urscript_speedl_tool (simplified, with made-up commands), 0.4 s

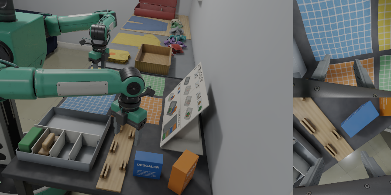R -10 528 580, 1 100 -1, 81 -1 -58, 76. L -188 547 1066, 0 100 1, 47 0 89, 49. Base. Camera 1523, 6 53 84, 99 -11 0

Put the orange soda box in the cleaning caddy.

right: speedl(in_tool([0.001, -0.005, -0.004, 0.00, 0.00, 0.00]), a=5)
right: rq_move(79)
left: speedl(in_tool([0.004, 0.002, -0.001, 0.00, 0.00, 0.00]), a=5)
left: rq_move(142)
set_base([0.025, -0.034, 0.096])
